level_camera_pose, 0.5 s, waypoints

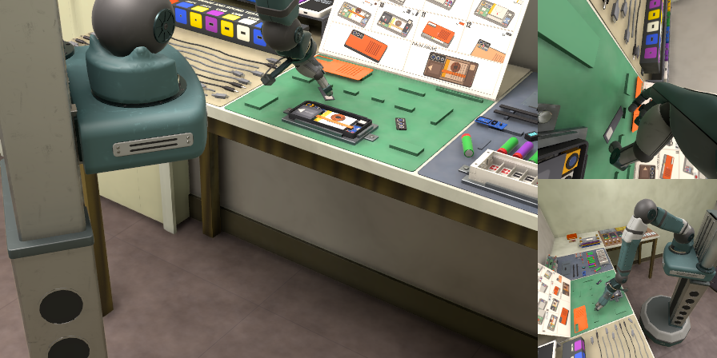R 122 745 1632, 62 78 10, -18 1 98, 40, tips 16 9 116, 15 85 117, 6 43 74. Base. Camera 767, 0 51 86, 100 0 0
R531686658562578510482501598040t500500500i500500500m500500500 B500500500

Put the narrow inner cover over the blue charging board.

R531691659563577511481501598039t499501499i500499499
